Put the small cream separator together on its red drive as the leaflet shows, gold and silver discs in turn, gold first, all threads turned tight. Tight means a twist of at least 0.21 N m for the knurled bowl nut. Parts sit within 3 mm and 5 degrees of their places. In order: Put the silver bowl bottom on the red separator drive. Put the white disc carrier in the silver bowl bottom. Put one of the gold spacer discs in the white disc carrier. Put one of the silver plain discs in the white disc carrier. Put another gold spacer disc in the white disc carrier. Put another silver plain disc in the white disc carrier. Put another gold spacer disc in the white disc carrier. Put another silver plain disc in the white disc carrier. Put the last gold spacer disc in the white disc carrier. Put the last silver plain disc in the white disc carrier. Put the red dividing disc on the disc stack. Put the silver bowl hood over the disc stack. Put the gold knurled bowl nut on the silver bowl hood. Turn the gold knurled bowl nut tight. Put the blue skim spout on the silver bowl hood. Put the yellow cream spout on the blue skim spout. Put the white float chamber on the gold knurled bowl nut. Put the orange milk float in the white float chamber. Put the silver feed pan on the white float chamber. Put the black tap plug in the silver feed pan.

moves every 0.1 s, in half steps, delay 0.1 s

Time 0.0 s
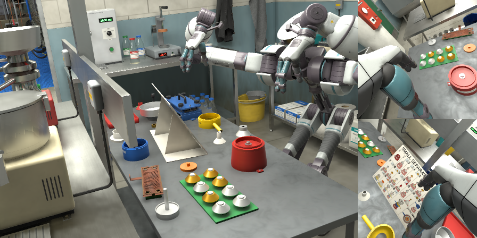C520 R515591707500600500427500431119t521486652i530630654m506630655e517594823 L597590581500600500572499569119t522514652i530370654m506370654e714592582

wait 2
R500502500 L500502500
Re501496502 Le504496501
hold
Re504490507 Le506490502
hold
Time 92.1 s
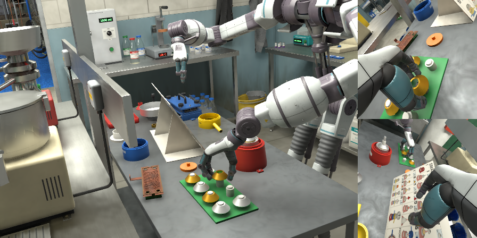C520 R497601694500600500488500401027t522526653i522590655m509554592e551571816 L525662553500600499592500461055t521480653i534404655m509405654e649560522

L540428551501514498500e534464487
L549434561501516498500e539470487
L550428563502516501500e540470490
L553432565503514499500
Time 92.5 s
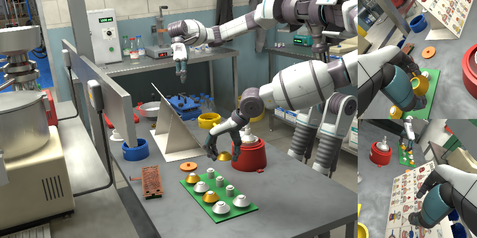C520 R497601694500600500488500401027t522526653i522590655m509554592e551571816 L532647562500600499589500454055t521480653i534404655m509405654e656552519

L552430564501514498500
L552434564501516498500
L551434566501516498500
L552432564501516498500
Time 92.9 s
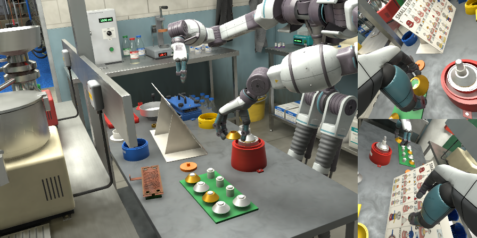C520 R497601695500600500488500401027t522526653i522590655m509554592e551571816 L543632575499600499583500445055t521480653i534404655m509405654e664547517

L549434565501516498500e520474497
L550450563501514498500e517478498
L548474562501512498500
L536510547504508497500
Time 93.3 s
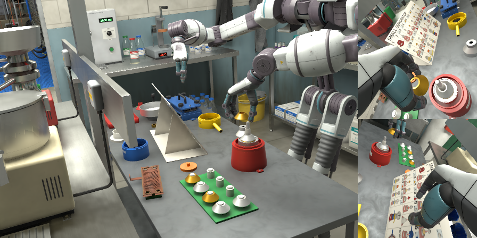C520 R497601695500600500488500401027t522526653i522590655m509554592e551571816 L553619589499600498577500436055t521480653i534404655m509405654e669543517

L521538528
L509550512
L501548503t501497500
L500548500
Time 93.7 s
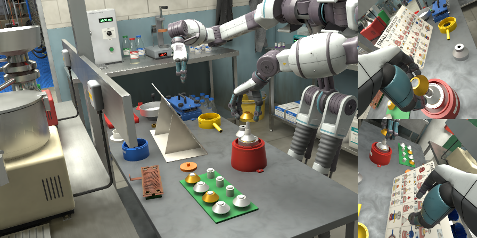C520 R497602695500600500488500401027t522526653i522590655m509554592e551571816 L559625596500600500575500434054t521480653i534404655m509405654e670545517

L500550500
L500548500e490512501
L500538500
L500520500
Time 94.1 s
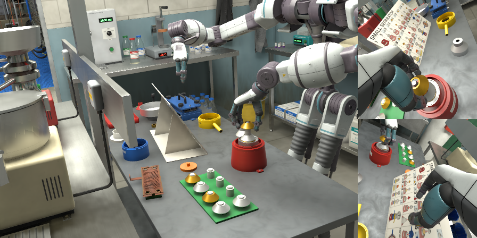C520 R497601695500600500488500401027t522526653i522590655m509554592e551571816 L559635596500600500575500434055t522480653i534404655m509405654e668549517

hold
hold
L501500498
hold
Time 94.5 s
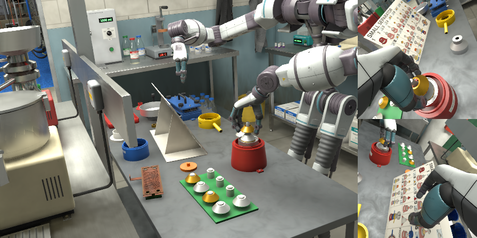C520 R497601694500600500488500401027t522526653i522590655m509554592e551571816 L559637596500600500575500434055t522480653i534404655m509405654e667549517

L498504499
L498506499
L498510499
L498514499
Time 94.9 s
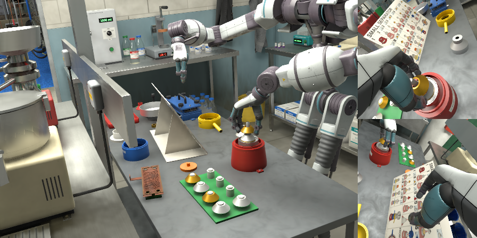C520 R497601695500600500488500401027t522526653i522590655m509554592e551571816 L559638595500600500575500434055t522480653i534404655m509405654e667550517

L500518500
L500520500
L502520501
L502520501
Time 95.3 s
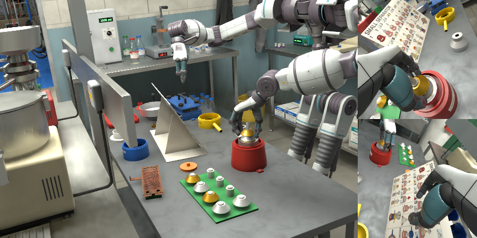C520 R497601695500600500488500401027t522526653i522590655m509554592e551571816 L559642595500600500575500434055t522480653i534404655m509405654e666551518

L500512500
hold
hold
L500502500
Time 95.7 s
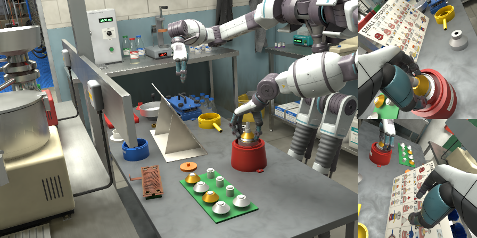C520 R497601694500600500488500401027t522526653i522590655m509554592e551571816 L559644595500600500575500434055t522480653i534405655m509405654e666552518

hold
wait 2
Lt500498500i500501500m500501500
Lt500501500i500501500m500501500
L500500500i500499500m500499500
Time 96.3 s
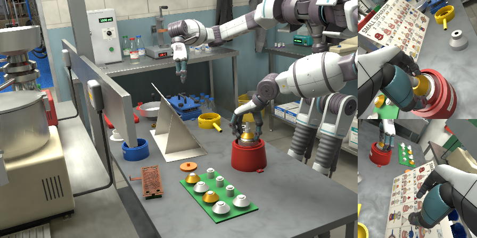C520 R497601695500600500488500401027t522526653i522590655m509554592e551571816 L559644595500600500575500434055t522480653i534405655m509405654e666552518

L500496500t500501500
L500476500t500501500i500498500m500498500
L500452500i500498500m500498500
L500424500t500505500i500495500m500494500
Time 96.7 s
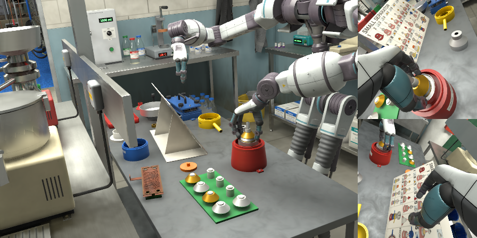C520 R497602694500600500488500401027t522526653i522590655m509554592e551571816 L559643595500600500575500434057t522482653i534403655m509404654e667552518

L498412499i500494500m500494500e512464495
L486414488500498500500i500496500e505464496
L471434473500496500500
L451478453501492498500
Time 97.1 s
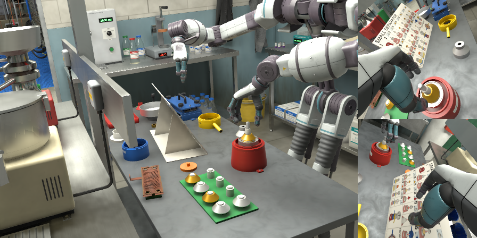C520 R497601695500600500488500401027t522526653i522590655m509554592e551571816 L558625594499600500575500434067t521486653i534398655m509398654e669545517

L432518436501488498500
L425540428500486500500
L424540427499486502500e459512505
L425540429499486502500e454510505
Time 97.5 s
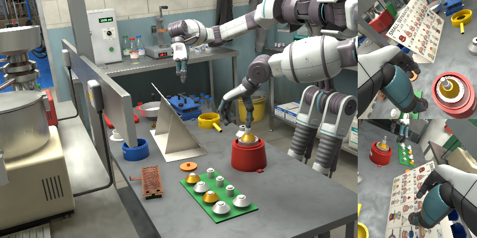C520 R497602694500600500488500401027t522526653i522590655m509554592e551571816 L545626582501600500580500440068t521486653i534398655m509398654e664546517

L423538428499486502500e453514506
L425542428499486502500e452520508
L424540427499486502500e450520512
L425542428499486502500e448522513
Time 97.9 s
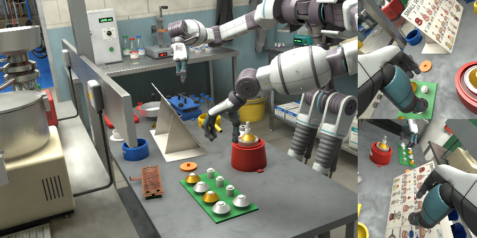C520 R497601695500600500488500401027t522526653i522590655m509554592e551571816 L529634568500600501585500448068t521486653i534398655m509398654e654549518

L425540428497486501500e446524516
L429542430497488501500e445526518
L431536435499488502500e447522519
L446532448499490502500
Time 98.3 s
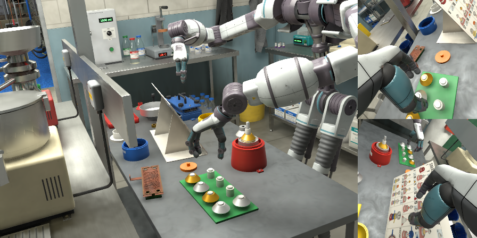C520 R497601694500600500488500401027t522526653i522590655m509554592e551571816 L514642552501600501590500456068t521486653i534398655m509398654e642554522

L463522464496492503500
L481508481496496503500
hold
hold
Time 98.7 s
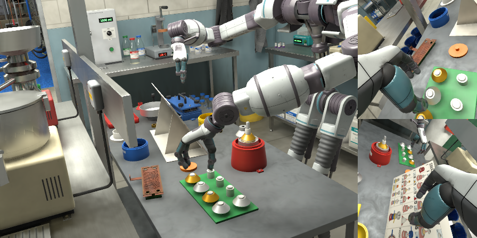C520 R497601694500600500488500401027t522526653i522590655m509554592e551571816 L505647544500600501592500461068t521486653i534398655m509398654e635557524

hold
L502520501
L504540502
L505558503
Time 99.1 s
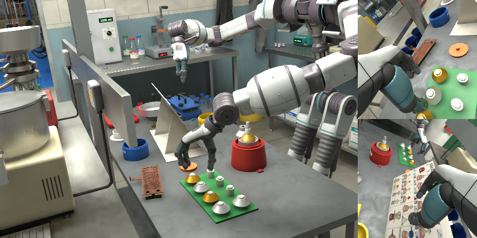C520 R497601695500600500488500401027t522526653i522590655m509554592e551571816 L505648544500600500592500461068t521486653i534398655m509398654e635558525

L505560503498502499500
L504560502e488522509
L502556501
L500546500
